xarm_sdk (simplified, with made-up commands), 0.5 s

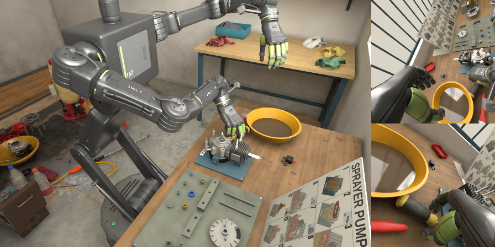R 448 129 843, 1 0 -100, 88 -47 1, 42, tips 15 18 124, 24 75 126, 6 75 125, -10 40 66, -21 39 59. L 507 257 1125, 1 0 -100, -61 80 0, 57, tips 15 -11 124, 21 -83 126, 4 -83 125, -13 -84 122, -28 -86 109. Base. Camera 627 -635 1476, -37 71 -60, 89 45 -2
right.set_servo_cartesian([447.8, 128.8, 843.2, 179.2, -0.2, 62.0])
right.set_gripper_position(370)
right.move_thumb(15.1, 18.2, 124.2)
right.move_index(23.6, 74.9, 125.5)
right.move_middle(6.3, 75.3, 125.2)
right.move_ring(-9.7, 40.1, 65.7)
right.move_little(-21.1, 39.5, 59.1)
left.set_servo_cartesian([506.8, 256.7, 1124.8, -179.7, 0.3, -142.7])
left.set_gripper_position(509)
left.move_thumb(14.9, -10.6, 124.2)
left.move_index(20.8, -83.0, 125.6)
left.move_middle(3.7, -83.1, 125.4)
left.move_ring(-12.9, -83.8, 121.6)
left.move_little(-27.5, -85.8, 109.3)
base.move(0.0, 0.0, 0.0)

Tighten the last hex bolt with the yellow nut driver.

right.set_servo_cartesian([448.4, 128.4, 841.1, 179.2, -0.2, 62.0])
right.set_gripper_position(292)
right.move_thumb(15.1, 22.2, 124.2)
right.move_index(23.6, 69.9, 125.5)
right.move_middle(6.3, 70.2, 125.2)
right.move_ring(-9.7, 40.0, 65.7)
right.move_little(-21.6, 39.5, 58.5)
left.set_servo_cartesian([506.7, 256.8, 1124.9, -179.7, 0.3, -142.7])
left.set_gripper_position(513)
left.move_thumb(15.0, -10.3, 124.2)
left.move_index(20.6, -83.6, 125.6)
left.move_middle(3.7, -83.3, 125.5)
left.move_ring(-12.8, -84.0, 121.6)
